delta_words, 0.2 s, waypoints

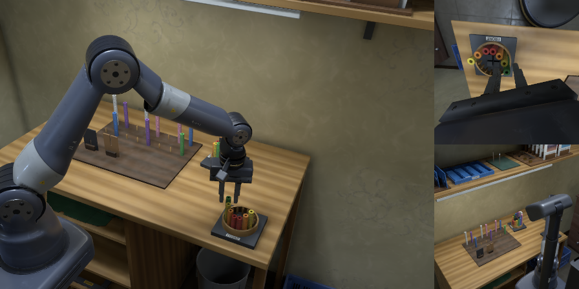R 69 724 829, 0 100 0, -100 0 4, 28. Base. Camera 831, 3 55 83, 100 -5 0

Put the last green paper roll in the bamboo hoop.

R left 1 up 4 away 1 tipaway 0 B500500500
